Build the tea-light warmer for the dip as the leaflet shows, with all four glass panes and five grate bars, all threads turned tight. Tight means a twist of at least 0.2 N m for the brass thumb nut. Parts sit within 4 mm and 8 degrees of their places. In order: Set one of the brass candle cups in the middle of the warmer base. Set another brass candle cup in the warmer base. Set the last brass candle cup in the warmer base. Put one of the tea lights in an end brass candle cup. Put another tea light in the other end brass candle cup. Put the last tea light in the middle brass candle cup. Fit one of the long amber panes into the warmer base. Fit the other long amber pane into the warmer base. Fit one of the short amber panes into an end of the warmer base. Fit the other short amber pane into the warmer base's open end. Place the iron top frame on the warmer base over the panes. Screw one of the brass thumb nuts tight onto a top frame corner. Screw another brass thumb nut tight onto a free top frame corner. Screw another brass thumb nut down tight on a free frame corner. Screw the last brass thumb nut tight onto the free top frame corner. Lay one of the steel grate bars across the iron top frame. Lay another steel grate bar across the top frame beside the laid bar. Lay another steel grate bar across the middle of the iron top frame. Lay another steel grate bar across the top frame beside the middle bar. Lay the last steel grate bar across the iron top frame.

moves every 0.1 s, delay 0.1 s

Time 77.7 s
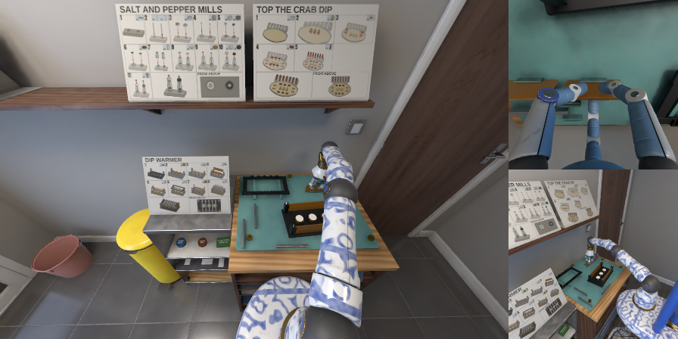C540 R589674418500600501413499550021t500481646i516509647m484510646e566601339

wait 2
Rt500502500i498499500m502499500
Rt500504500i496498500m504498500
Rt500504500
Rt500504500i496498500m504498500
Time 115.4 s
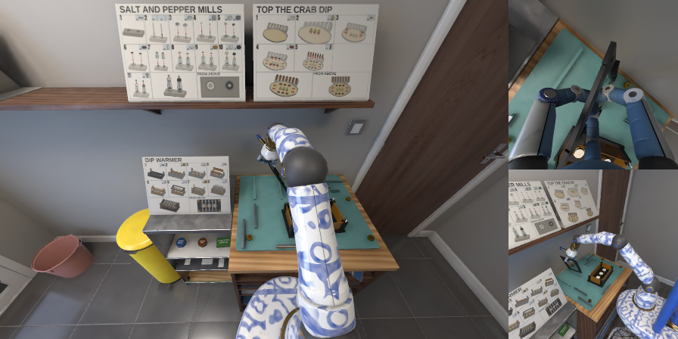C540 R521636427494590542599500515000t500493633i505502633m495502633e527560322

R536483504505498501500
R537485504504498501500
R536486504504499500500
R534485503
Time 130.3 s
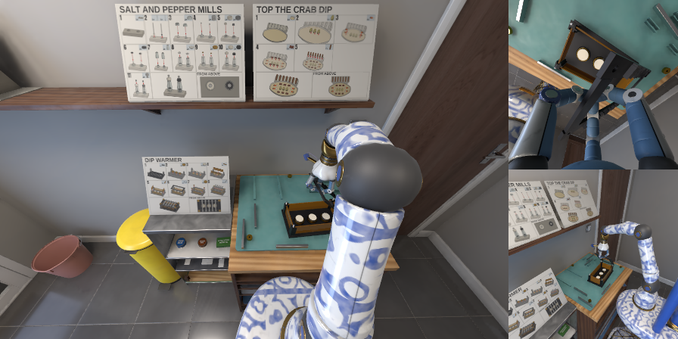C540 R565630369500600499600500509000t500494633i505501634m496502634e541542296

R480522497
R485518498
R489513498
R494506499t500508494i488494490m511494490
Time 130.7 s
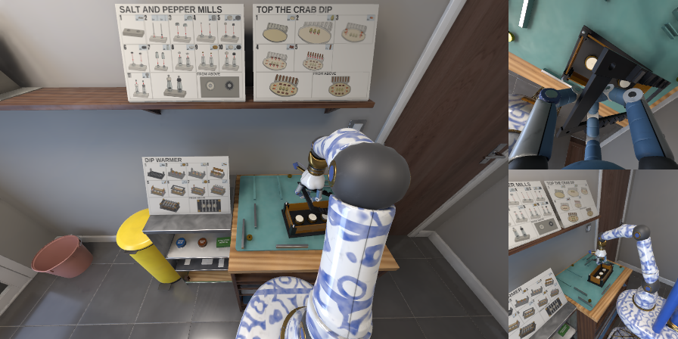C540 R556641368500600499600500509000t500494633i505502634m496502634e539542298

Rt500508493i488494489m512494489
Rt500510492i486493487m514492487
Rt500514488i481490481m518489481
Rt500516486i478488477m521487478
R500498497
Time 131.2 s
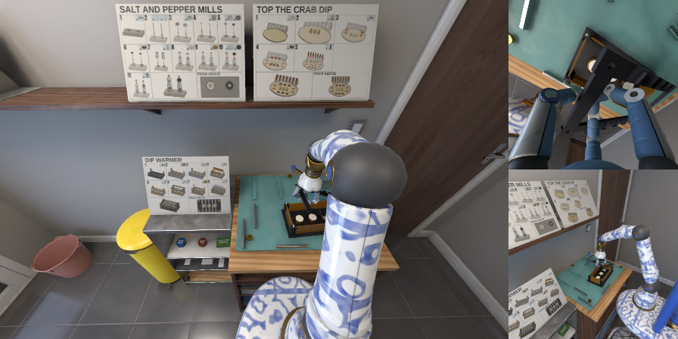C540 R555643368500600500600500509000t500494633i506503634m495503634e539542298

R501499494t500516486i477487476m522487477
R501499493
R501498493i478488477m521487477
R500498495
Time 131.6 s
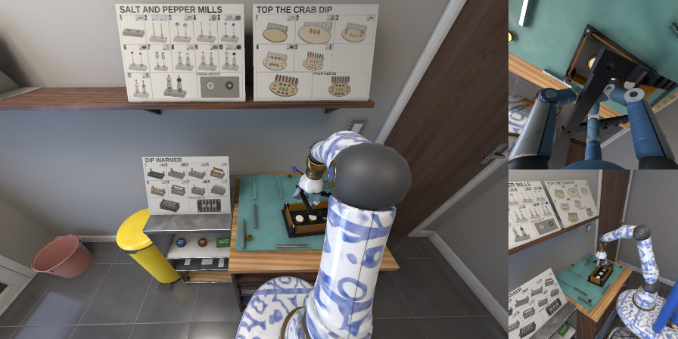C540 R555643366500600500600500509000t500494633i506503634m495503634e539542297

hold
Rm522487477
Ri477487476
R499498500
R495496499
R492495499m521487477
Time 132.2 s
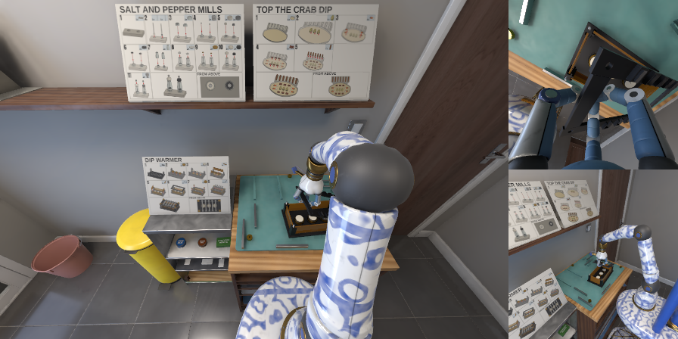C540 R555643365500600500600500509000t500494633i506503634m495503634e539541296

R491495503i478488477
R493496507
R494496510
R494497510
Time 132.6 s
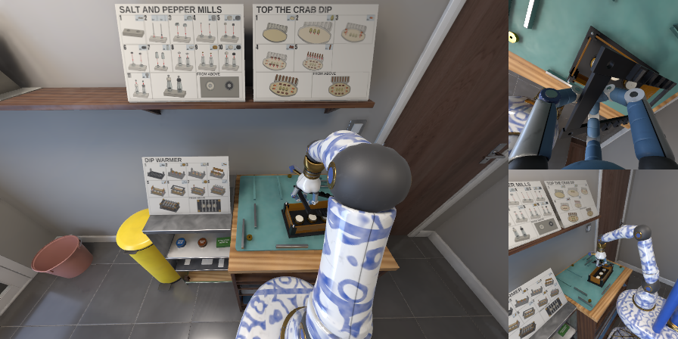C540 R552642367500600499600500509000t500494633i506503634m495504634e538542296

R493504506
R492512502
R493516499
R493518499
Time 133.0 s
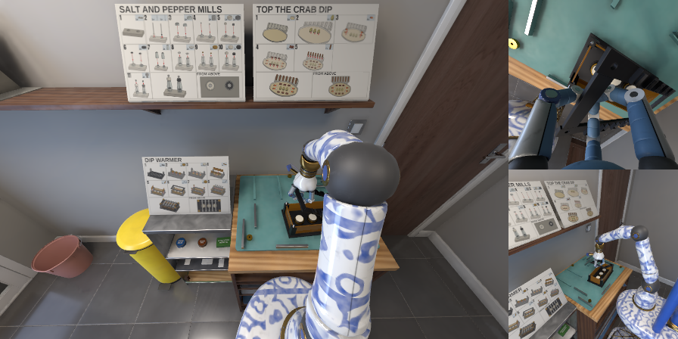C540 R550644370500600499600500509000t500494633i506503634m495504634e538543299

R494519499t500520481i471483467m528483468
R494518499
R495518499
R495519499
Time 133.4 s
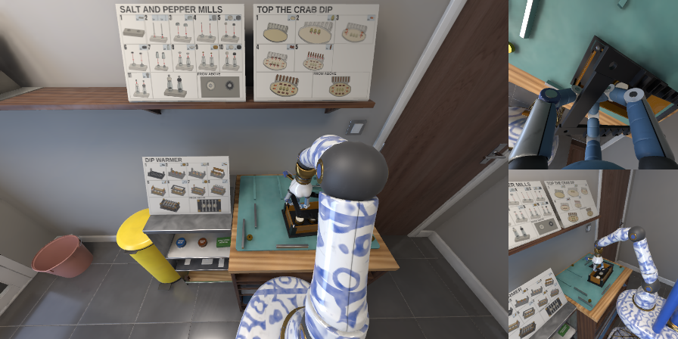C540 R548653369500600499600500509000t500494633i506502634m496503634e537545303

R494519499m528484467
R495518499
R496515499
R497513499
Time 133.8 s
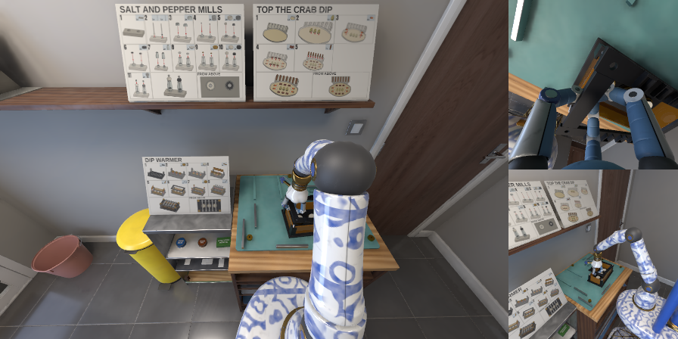C540 R545661369500600499600500509000t500494633i506502634m496503634e536547307

R498511499
R498509499
R498507500
R499505500t500512490i483491484m516490484
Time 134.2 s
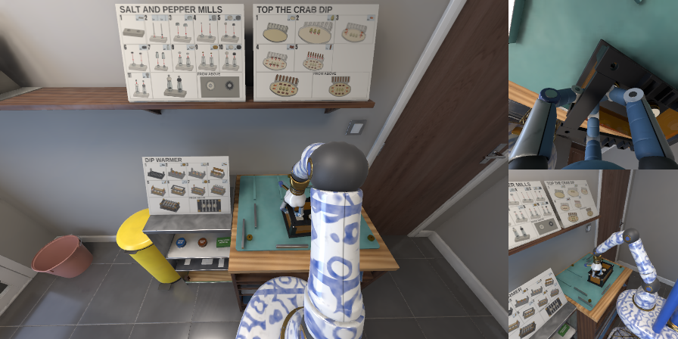C540 R544667369500600499600500509000t500494633i506502634m496503634e536549310

hold
Ri482491483m517490483
Rt500515487i479489479m520488479
Rt500516486i478488477m521488478
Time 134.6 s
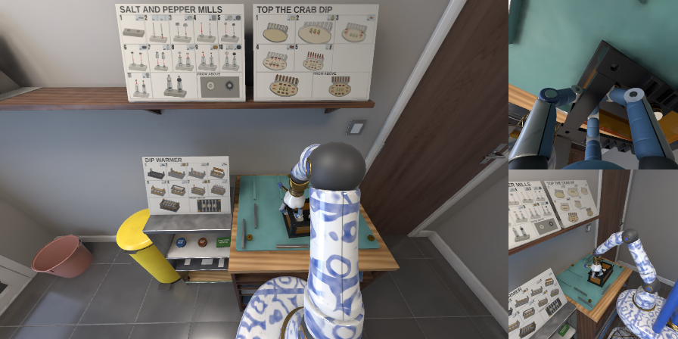C540 R544669369500600500600500510000t500494633i506502634m495503634e536550311

R500500500t500516487i479489478m520488479
Rt500509491i486493485m513492485
R499500499t500496496i500501494m499500494
R498499499t500487500i511507499m488507499
R498499500t500487501i512508500m487507500
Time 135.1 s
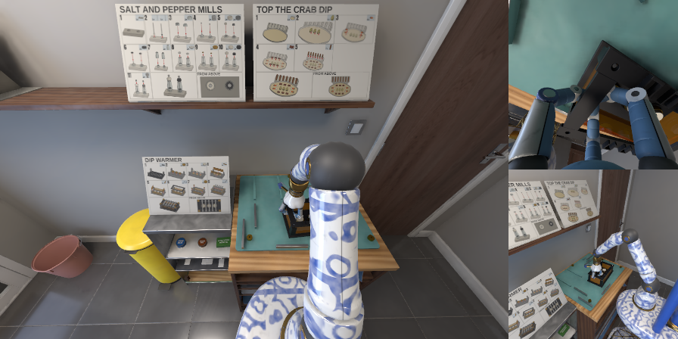C540 R544669369500600500600500509000t500491631i507503632m494503631e535550311

R499500500t500488503m489506502
R499501499t500493501i507504501m493504501
R500503498i506502500m495502500
R500503497500500499500t500499499i505501500
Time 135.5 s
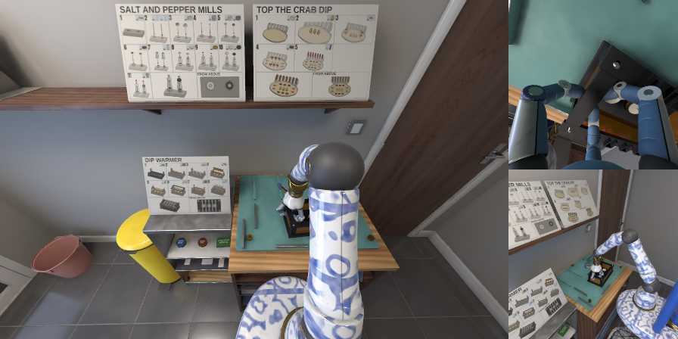C540 R543670369500600500600500509028t500477634i517512633m482512633e535550311

R500504496i503499499
R500505495t500503498i501499499
Rt500508497i494495497m506496497
R500501498t500511495i487492493m512492493
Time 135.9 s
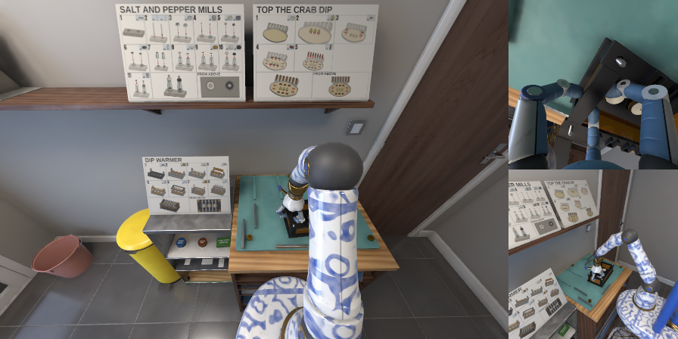C540 R543672367501600500600499509031t500477633i521512632m480512632e535550312

Rt500515492i482489488m517489488
Rt500510495i489493493m511493493
Rt500503498i495497497m504496497
Rt500497501i503501502m497501502
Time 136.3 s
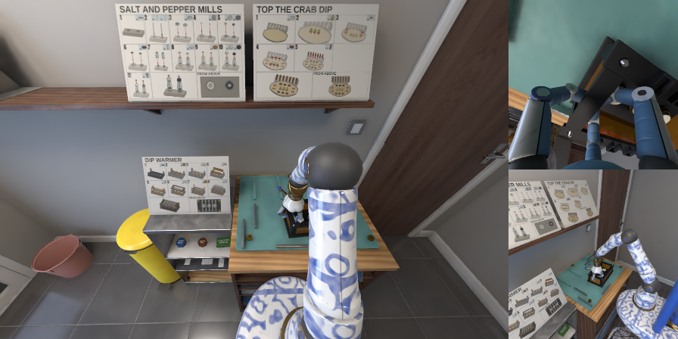C540 R543672367501600500600499509005t500488628i508505626m492505626e535550312

Rt500489504i511506505m489505505
Rt500485506i516509506m484508506
Rt500486504i515508504m485508504
Rt500490502i512506502m488506502
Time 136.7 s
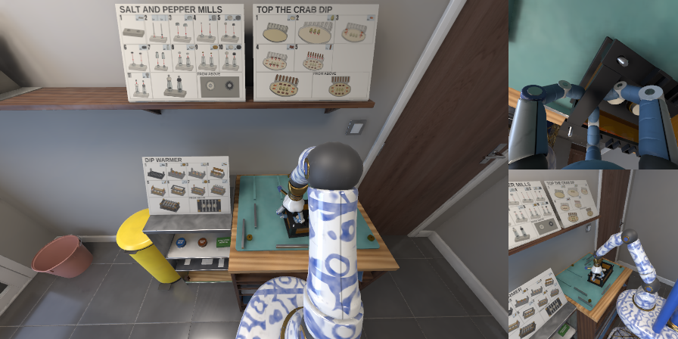C540 R543672367501600500600499509030t500476633i519512632m481511632e535550312

Rt500497500m490505501
Rt500500499m490504501
Ri507502502m489503502
Ri508502502
R501500499i509501502m489503503
R501493499m488503503
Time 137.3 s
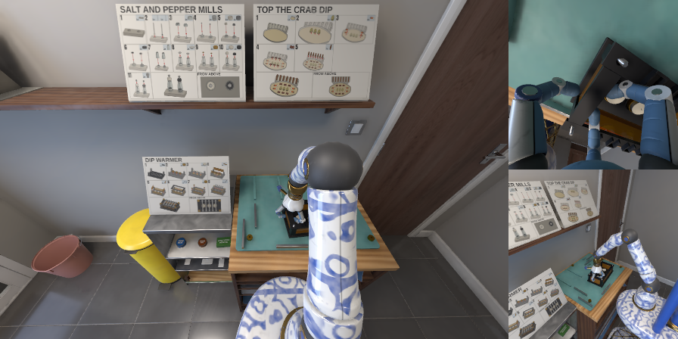C540 R543672367501600500600499510039t500471633i522515632m478515631e535550311

R501484499i510501502m488502503
R501474500
R501468500i499500500m496500501
R500469500i495499499m505499499
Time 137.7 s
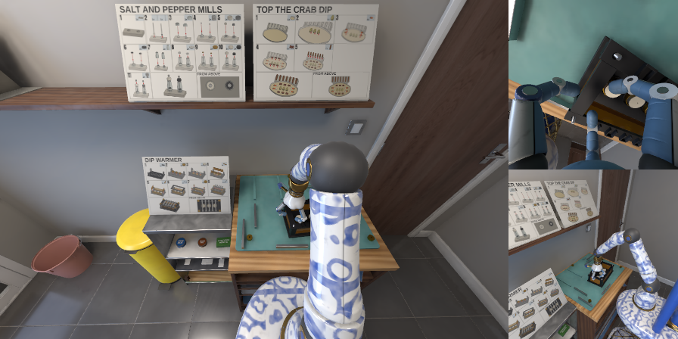C540 R543664367501600500600499510051t500471633i531516634m467517634e535546306

R500474500i494499499m508498499
R500486500m507498498
hold
Rm502499499
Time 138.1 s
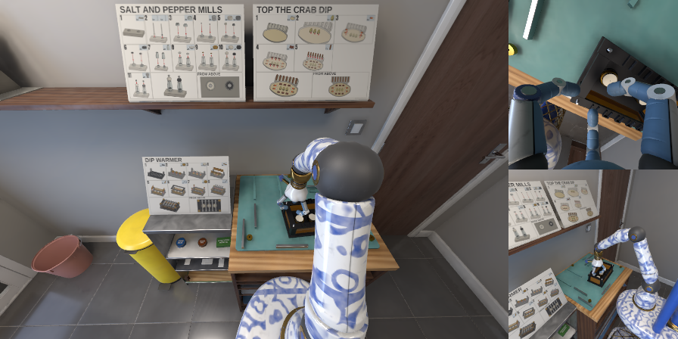C540 R543655367501600500600499509044t500471633i526515633m473515633e535544302

Rm501500500
hold
Rt500494505i505503505m495503505
Rt500478514i519511514m481511514
Rt500463515i531518515m469518515
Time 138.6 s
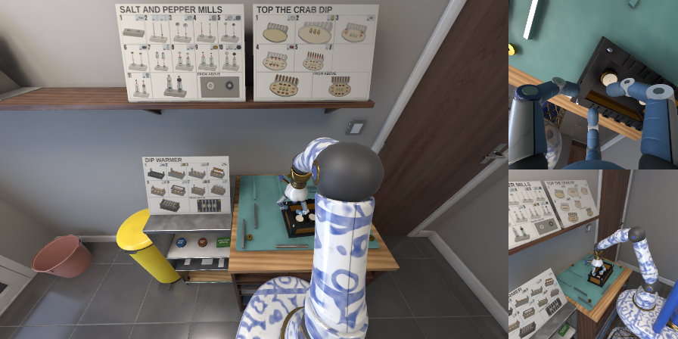C540 R543655367501600500600499509044t500470634i526515634m474515634e535544302

Rt500455508i536521509m464521509
hold
Rt500483498i517510498m483510498
hold
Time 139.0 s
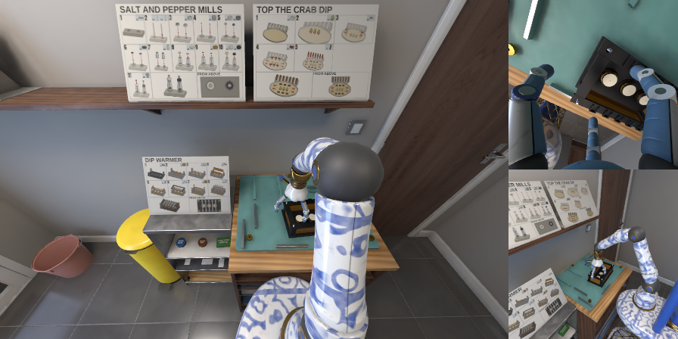C540 R543655367501600500600499509132t500423648i563536649m437536648e535544302

hold
R506493502t500505499i499499499m502499499
R514488506500498500500t500511500i493496500m508496500
R529491512501496500500t500512500i490494500m510494500
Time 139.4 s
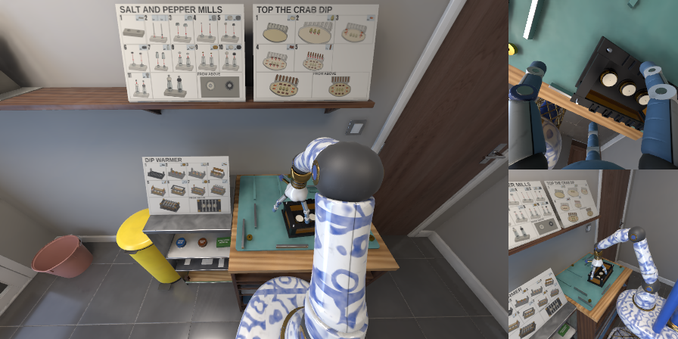C540 R544654367501600500600499509142t500419647i570541647m430540647e535544302

R542498517502494500500t500510500i490494500m510494500e519507511
R549502520502493500500t500507500i491495500m510494500
R550503520502493500500t500505500i491495500m510494500
R551504520502493500500t500504500i491495500m510494500
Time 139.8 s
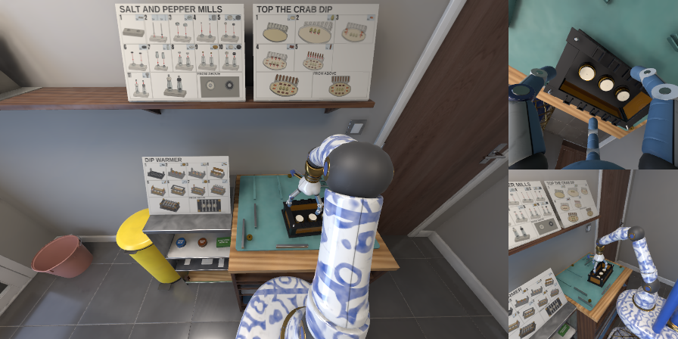C540 R560652374500600502598499517117t500433647i558534647m442533647e542547306

R551505520503493499500t500505500i491495500m510494500
R551504521503493499500t500507500i491495500m510494500
R550504521503493499500t500508500i491494500m510494500
R550504520503493499500t500508500i491494500m510494500
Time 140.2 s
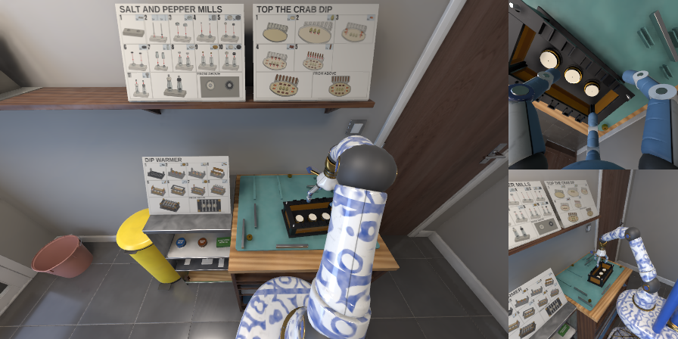C540 R582654382500600504596499528096t500440647i548528647m454526647e552554314

R551504520503493499500t500508500i490494500m509495500
R549504520503493499500t500508500i491495500m505498500
R549505520503493499500t500508500i495498500m504498500
R548508520502493499500t500510500i497498500
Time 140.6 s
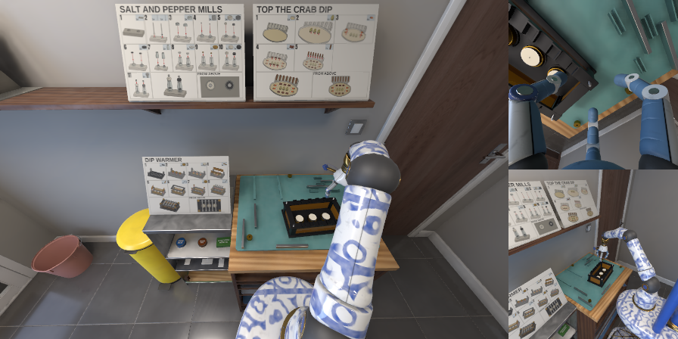C540 R603655391500600508593497538073t500450647i537521647m464520647e564564321

R546513519502494498500t500504499i493496498m507496498
R541520518503494498500t500514496i480488493m520489493
R536527515503495499500t500504500i500501500m499500500
R528534512502496499500i505503502
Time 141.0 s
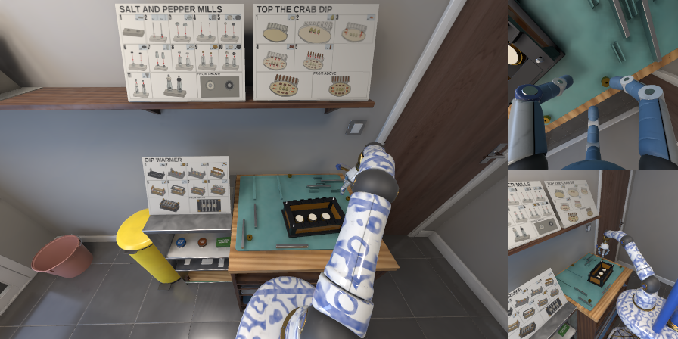C540 R622661398500600510588495546054t500459646i528516645m472516645e577582327

R519538509
R509533505501499499500i505503501m495503501
R503525503
R501513501
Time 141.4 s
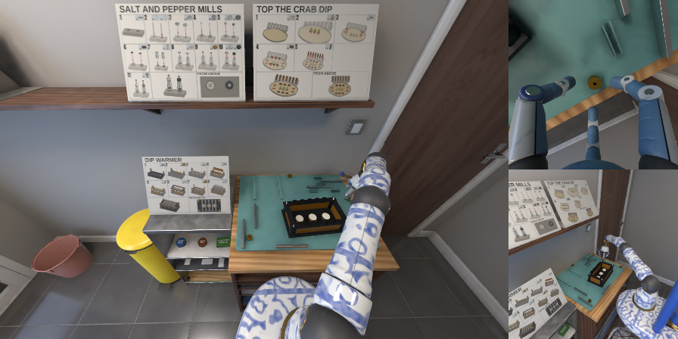C540 R631675402500599511587494550060t500461647i532519647m467519646e583600330

R500505501
R499500500501500500500
hold
hold
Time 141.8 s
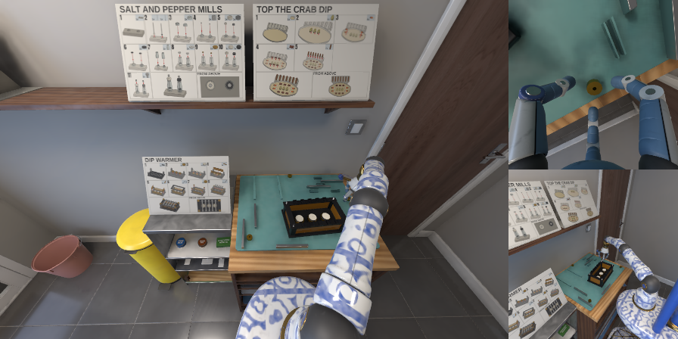C540 R632679402501599512586494550061t500461647i533519647m467519647e584601330

R501505502t500504500i497498500m502499500
R502510503t500509500i492495500m507496500
R502511502501499501500t500513500i489494500m510494500
R501508501t500513500i489494500m510494500
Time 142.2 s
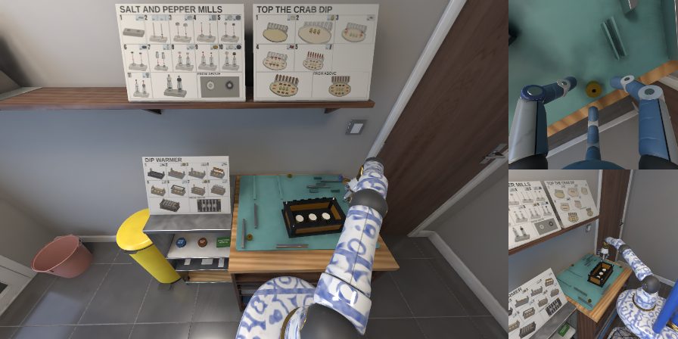C540 R632681403501599512586494550055t500465647i531518647m469518647e584604331

R500505500t500513500i489493500m510494500
Ri489494500m510494500
Ri495497499m509495500
Rt500505499m505497500
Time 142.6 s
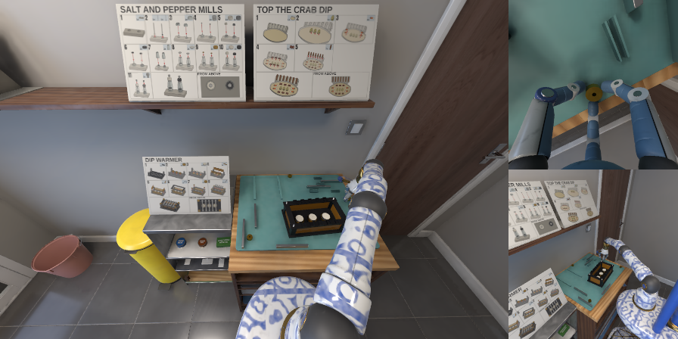C540 R632683403499599513586494551026t500479647i518510647m480511647e585606331

Ri496498498m503499498
R501500500t500507497i490495496m507497496
R498492497500498499500t500510495i486492493m511494493
R495483490500495499500i487493494m511494494
